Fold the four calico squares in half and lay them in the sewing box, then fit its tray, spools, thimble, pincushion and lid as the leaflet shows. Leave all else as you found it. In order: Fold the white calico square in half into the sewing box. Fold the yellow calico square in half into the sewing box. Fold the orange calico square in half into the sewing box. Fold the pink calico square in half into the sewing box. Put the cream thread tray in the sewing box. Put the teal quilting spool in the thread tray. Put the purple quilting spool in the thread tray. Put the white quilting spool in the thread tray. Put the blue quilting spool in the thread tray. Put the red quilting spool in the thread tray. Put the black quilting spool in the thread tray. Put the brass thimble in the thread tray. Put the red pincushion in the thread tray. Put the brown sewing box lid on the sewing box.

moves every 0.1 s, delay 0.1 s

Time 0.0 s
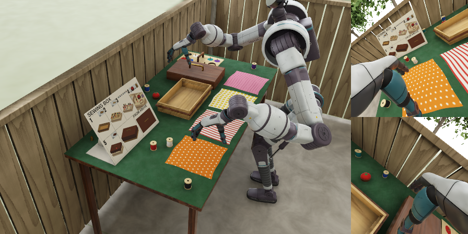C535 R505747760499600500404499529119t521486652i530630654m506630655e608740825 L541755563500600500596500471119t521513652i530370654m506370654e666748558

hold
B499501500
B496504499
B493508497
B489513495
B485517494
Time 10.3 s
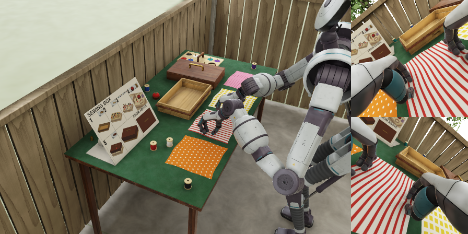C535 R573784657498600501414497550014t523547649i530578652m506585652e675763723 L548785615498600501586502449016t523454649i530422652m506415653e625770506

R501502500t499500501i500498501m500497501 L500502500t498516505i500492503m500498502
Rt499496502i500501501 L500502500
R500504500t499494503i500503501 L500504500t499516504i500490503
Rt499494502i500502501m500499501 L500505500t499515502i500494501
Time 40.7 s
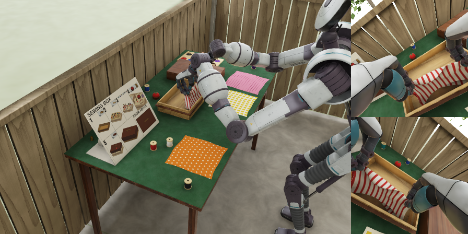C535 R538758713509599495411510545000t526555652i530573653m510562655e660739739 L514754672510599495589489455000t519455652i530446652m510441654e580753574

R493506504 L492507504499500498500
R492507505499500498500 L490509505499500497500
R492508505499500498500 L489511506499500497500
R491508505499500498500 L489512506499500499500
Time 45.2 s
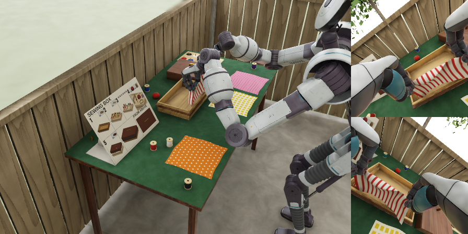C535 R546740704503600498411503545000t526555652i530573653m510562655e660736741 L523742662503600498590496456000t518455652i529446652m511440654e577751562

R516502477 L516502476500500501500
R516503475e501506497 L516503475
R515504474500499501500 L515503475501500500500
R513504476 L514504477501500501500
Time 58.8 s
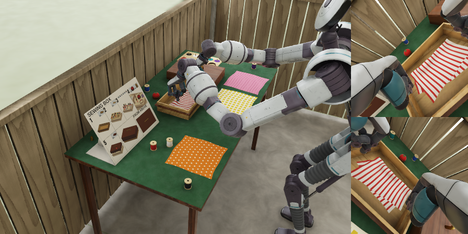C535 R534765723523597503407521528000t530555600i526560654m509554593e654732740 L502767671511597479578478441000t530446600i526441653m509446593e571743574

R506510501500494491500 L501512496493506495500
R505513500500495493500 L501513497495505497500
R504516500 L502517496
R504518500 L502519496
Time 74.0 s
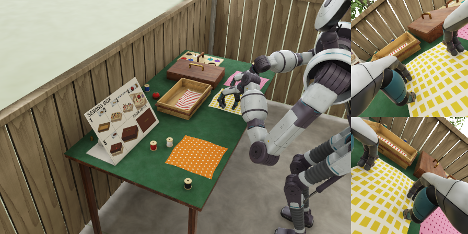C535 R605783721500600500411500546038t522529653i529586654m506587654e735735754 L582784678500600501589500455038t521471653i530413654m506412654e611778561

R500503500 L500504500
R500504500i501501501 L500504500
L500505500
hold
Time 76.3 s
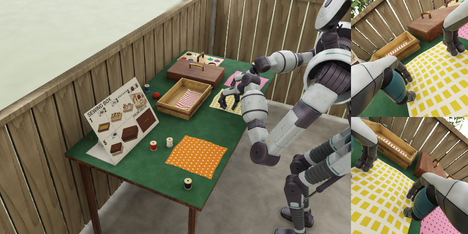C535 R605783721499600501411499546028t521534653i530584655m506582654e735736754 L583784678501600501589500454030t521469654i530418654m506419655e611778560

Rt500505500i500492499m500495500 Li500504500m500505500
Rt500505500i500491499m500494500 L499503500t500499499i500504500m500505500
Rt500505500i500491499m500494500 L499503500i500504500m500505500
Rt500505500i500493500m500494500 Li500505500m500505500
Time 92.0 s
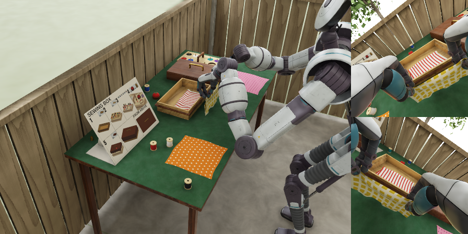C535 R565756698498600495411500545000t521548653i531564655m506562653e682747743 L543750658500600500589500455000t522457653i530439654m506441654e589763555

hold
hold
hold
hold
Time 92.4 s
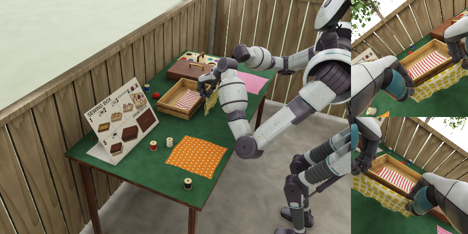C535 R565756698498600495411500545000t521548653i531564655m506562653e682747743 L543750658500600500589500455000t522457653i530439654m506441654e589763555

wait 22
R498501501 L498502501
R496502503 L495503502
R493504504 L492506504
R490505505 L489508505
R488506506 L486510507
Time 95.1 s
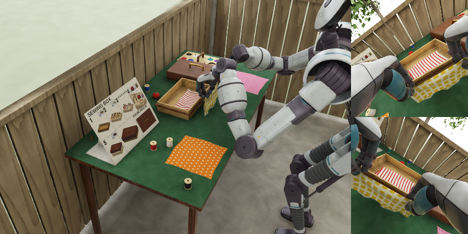C535 R563757699498600495411500545000t521548653i531564655m506562653e681747743 L541752659500600500589500455000t522457653i530439654m506441654e589763556

R486506506 L484510508500500500500
R486506507 L484510508
R486506507 L484509508
R485506507 L484509508
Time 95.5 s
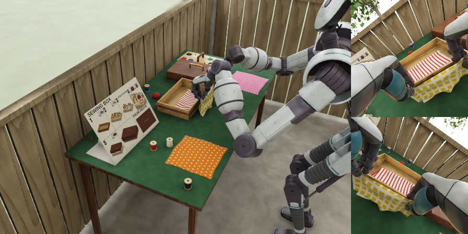C535 R558759702498600495411500545000t521548653i531564655m506562653e679747741 L535756662500600500589500455000t522457653i530439654m506441654e588762558

R485506507 L483509508
R485506508 L483509508
R485505508 L483508509
R484504507 L483507509
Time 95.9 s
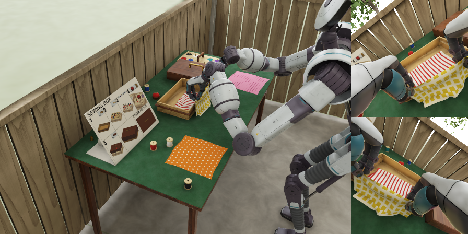C535 R551762705498600495411501545000t521548653i531564655m506562653e675747740 L528760666500600500589499455000t522457653i530439654m506441654e587762560

R484505508e492496499 L483506508
R484505508 L482505508
R483504509 L482505509
R483504509 L482505510
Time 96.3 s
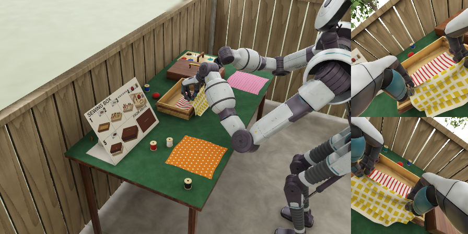C535 R544764708498600495411501545000t521548653i531564655m506562653e671746739 L520763669500600500589500455000t522457653i530439654m506441654e585760564

R483504509 L482505510
R484505509 L482505509i499510496
R484505509501500501500 L483506508
R484505508 L483506508e493493506
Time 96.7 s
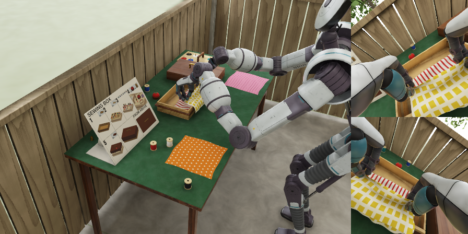C535 R537766712498600495411501545000t521548653i531564655m506562653e667745737 L513765673501600500589499455000t522457653i530439654m506441654e583757568

R484506508 L483507508
R484508508 L484508508
R485508508 L485510509
R486509508 L485512508
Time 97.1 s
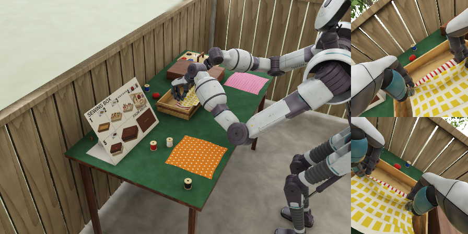C535 R529769715498600495411500545000t521548653i531564655m506562653e662744735 L505768677500600500589499455000t522457653i530439654m506441654e581755572

R486509508e492497498 L485512507
R486510508 L485512507
R486510507 L486513507
R489510506 L489512506
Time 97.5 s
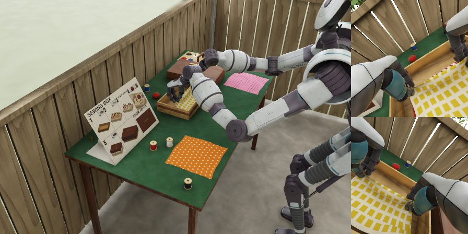C535 R524772718498600496411500545000t521548653i531564655m506562653e658743734 L499773680501600500589499455000t522457653i530439654m506441654e580753576

R491508505 L491511504
R494505504 L494508502
R496503502 L496504501
hold
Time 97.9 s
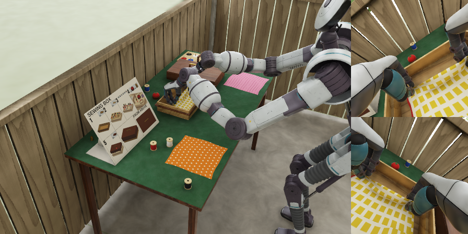C535 R519777721498600495411500545000t521548653i531564655m506562653e656743732 L494778683500600500589500455000t522457653i530439654m506441654e579752578

L500501500
hold
hold
hold
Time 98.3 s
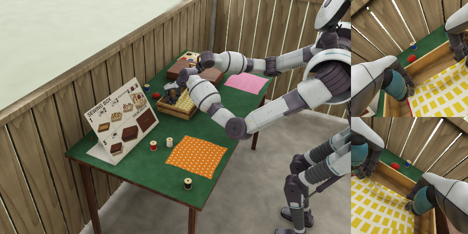C535 R518777721497600496411499545000t521548653i531564655m506562653e656743732 L494778683500600500589500455000t522457653i530439654m506441654e580752578

Ri498482492 Lm500504498
Rt502515494i499490495m500501499 Lt501489497i499503498m500498499
Rt501500499i500507501m500511501 Lt500499499i500490500m500487500
Rt501489500i501514499m500516501 Lt500506501i500486500m500485501
Rt501486501i500516500m500515502 Lt499509501i500482501m500483501
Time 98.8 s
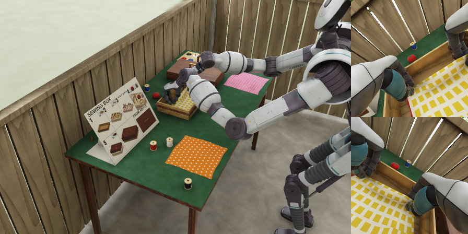C535 R518777721497600496411499545000t521549652i530568655m506569653e656743732 L494778683500600500589500455002t522455652i530434654m506433653e580752578

R500500500i500511499m500508501 Li500488501
Ri500504500 Lm500491501
Rt500499500 Lt500501500i500499500m500493501
Ri500499500 L499500501
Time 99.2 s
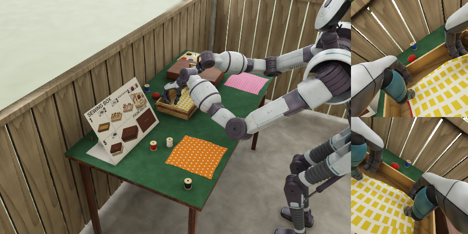C535 R518777721497600496411499545025t522535653i530581655m506580655e656743732 L494778683500600500589501455024t521464653i530419655m506421654e580752578

R499498501 L499498500
R498494502i500501500m500501500 L499494500m499496501
R498489502i500501500 L500489500
R499486503t500499500m500501500 L501486500t500501500i500499500m500499500
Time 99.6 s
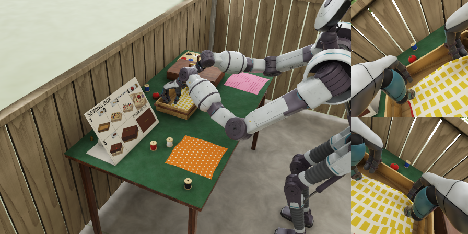C535 R518775722497600496411499545025t521535653i530581655m506581655e655743732 L494777683500600500589500455026t521465653i530419655m506416655e579752578

R500484503500500499500i500501500m500501500 L502484499m500502499
R501484502t500498500m500501500 L504483497t500502500i500498500m500501499
R504485501501500499500t500498500i500502500m500502500 L506484496t500502500i500498500
R507485500502500499500 L509485495t500502500i500498500
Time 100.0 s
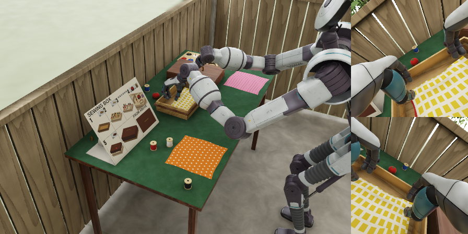C535 R518768723498600496411500545027t521534653i530582655m506582655e654740733 L495770682500600500589500455028t521466653i530418655m505417654e578751578

R510485499502500499500t500498500i500502500m500502500e503493508 L512485495t500502500i500498500m500499500
R511487498502500499500 L514486494t500502500
R512490497t500498500i500502500m500502500 L514489494t500502500i500498500m500498500
R512493497501500499500 L512492494
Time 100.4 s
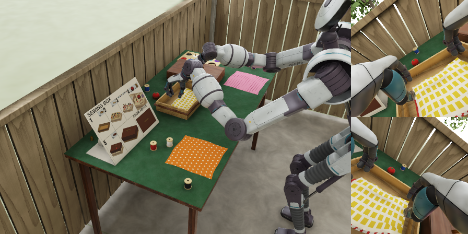C535 R523762722499600499411499545032t521532653i530584655m506584655e655738736 L500763680499600500589501455032t521468653i530416655m505416654e578751576

R509495499 L509495496
R505497499 L506497498
R502499499 L502499499
hold
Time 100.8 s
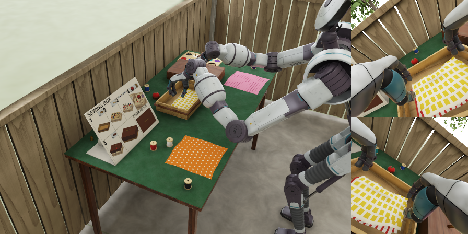C535 R526760722499600500411500545034t521531653i530585655m506585655e658738738 L504762678500600500589500455034t521469653i530414655m505414654e579753574

hold
hold
R502500495t500501500i500498500m500498500 L502499495t501499500i500502500m500501500e498499494
R504499489t501504499i500497499m500498499 L504499489t501497500m501500500
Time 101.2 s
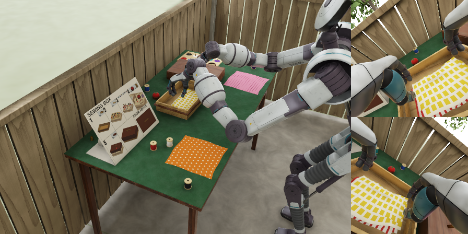C535 R526760721500600500411500545034t521531653i530585655m506585655e658738738 L504761678500600500589500455034t521469653i530414655m505414654e579752574

R507499481t500501500i500499500m500499500 L507499481t501493499i500504499m501501500
R508499475 L509499475t500499500i500501500m500499500
R510499469 L510499469t500502500m500501500
R511499465501499499500 L511499465
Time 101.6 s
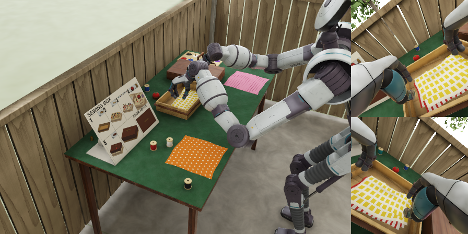C535 R529760713499600500411500545031t521532653i530584655m506584655e658740736 L507761669500600500589501455029t522465653i530417654m506415654e580754566

R512499464 L511499464
R511499464e495505492 L510498464
R509499464e494505491 L510499464499500499500
R509499464e493506488 L509499464
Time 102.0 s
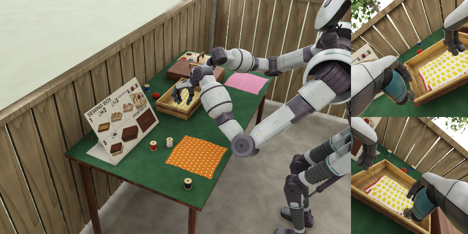C535 R534760697500600501411500545031t521532653i530584655m506584655e657743733 L512760653499600500589501455031t522468653i530417655m506416654e583758553

R508500464e492507487 L508500464
R507500464e491507486 L507500464
R507500463e490507485 L507500464
R506500464e489506485 L505499464
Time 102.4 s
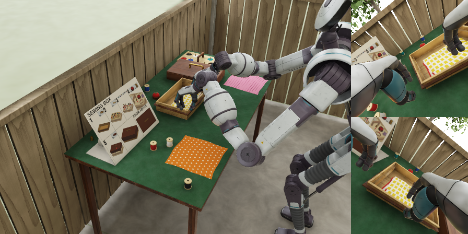C535 R538759681500600500411500545031t521532653i530584655m506584655e654746727 L516760638500600500589500455031t522468653i530417655m506416654e588759538

R505500464e488505483 L505500464
R504500465e488505482 L504500464
R503500464e487504481 L503500464
R503501464e486505481 L502501465
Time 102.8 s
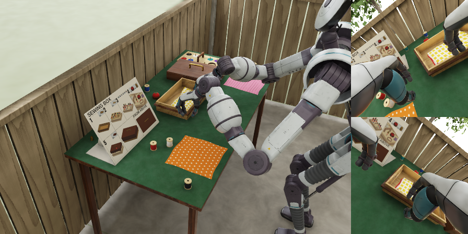C535 R540759666500600500411500545031t521532653i530584655m506584655e649749720 L518760622500600500589500455031t522468653i530417655m506416654e592758524

R501500464e486504479 L501500464
R500501463e485502479 L501501463
R499502461e481492487 L499502461
R499504461e480490488 L498504460
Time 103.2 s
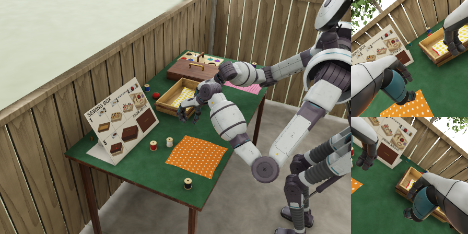C535 R540760650500600500411500545031t521532653i530584655m506584655e643750711 L518760606500600500589500455031t522468653i530417655m506416654e598756510

R498503461e482495481 L497503460
R498505461e485501475 L497504461
R497506461 L497505460
R497506460 L497506460
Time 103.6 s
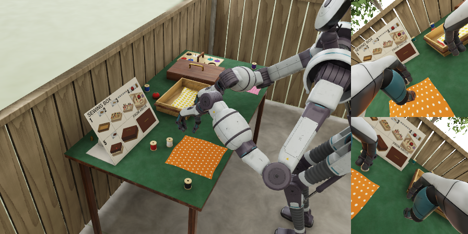C535 R540762632501600500411501545031t521532653i530584655m506584655e635748703 L517762589500600500589500455031t522468653i530417655m506416654e605752496

R497507461 L497507461
R497508462 L497508462
R497508464e489500476 L497508464
R498509466e486492483 L497509465
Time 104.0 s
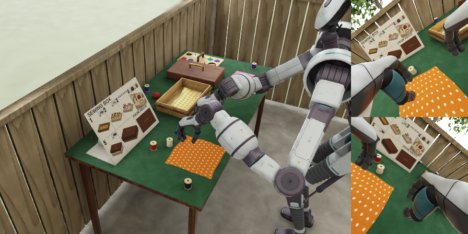C535 R538765616501600500411501545031t521532653i530584655m506584655e630750690 L516765572500600500589500455031t522468653i530417655m506416654e614748484

R498510468500499501500e483484491 L498511467
R499511470e480478496 L499511469
R500512473e480477497 L500513472
R500515476e482478497 L500515474
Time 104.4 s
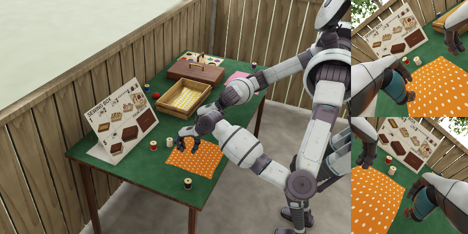C535 R538770602500600501410500544031t521532653i530584655m506584655e623744685 L515769558500600500589500455031t522468653i530417655m506416654e622745477

R501518481e486482497 L501519479500499500500
R501520485e490487497 L502521484
R501516491e494491498 L502517490
R501510495e496493500 L501510495
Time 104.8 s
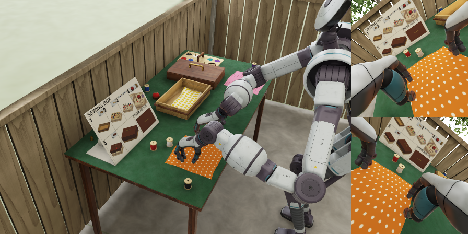C535 R538778593500600501410500544031t521532653i530584655m506584655e616736683 L516778549501600500589499455031t522468653i530417655m506416654e629746474

Re497496501 L500504498
hold
hold
hold
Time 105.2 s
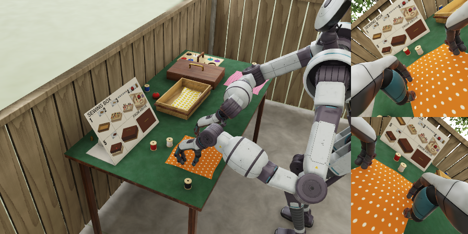C535 R538779593500600500410500544031t521532653i530584655m506584655e615734684 L516779549501600500590500455031t522468653i530417655m506416654e631747473

R500501500 L500501500
R501504501 L500505500
R501507501 L500509500
R502508501500501500500 L500510500
R502508501 L500509500
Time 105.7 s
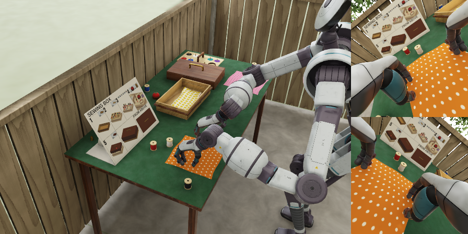C535 R538781593500600500410500544031t521532653i530584655m506584655e616735684 L516781549500600500590500455031t522468653i530417655m506416654e632747474

R501507501 L501508500
R501505500 L501506500
R501504499 L500504500
R500504499 L500504500i500499500
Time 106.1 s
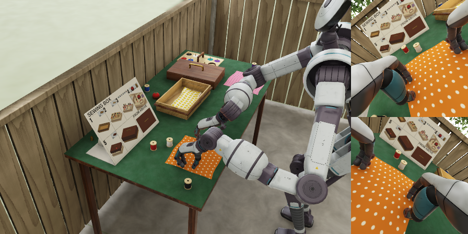C535 R539783593500600500411500545031t521532653i530584655m506584655e617736684 L516784549500600500590500455031t522468653i530417655m506416654e633748474

Ri500499500
R500504500 L500505500
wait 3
R500505499m500499499 L500504500
Lt500500501
Li500498501
Rt501500501i500498500
Rm500501501
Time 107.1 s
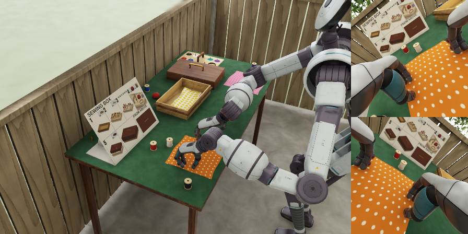C535 R539783593500600500411500545031t521532653i530584655m506583654e617737684 L516784549500600500590500455030t521467653i530417655m506416654e632748474

Ri501498500 Li500498500
R500504500
R500504500501500500500
Ri500499499 Lt500502500
Rt500503500i499497500m500498500 L500505500500500501500t500498500i500501500m500501500
Rt500506500i499495500m500494500 Lt500494500i500505500m500504500
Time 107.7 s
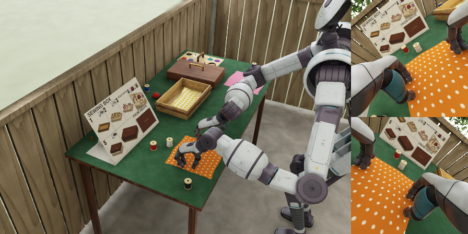C535 R539783593500600500411500545030t521533654i530582655m506584655e617737684 L516784549501600500590499455031t521467654i530416655m506416654e632748474

L499504500t500495500
Rt500507500i500494500m500494500 Lt500494499i500505500m500504500
Rt500508499i500495500m500494500 Lt500493499i500505500m500504500
Rt500509499i500495500m500494500 Li500505500m500504500
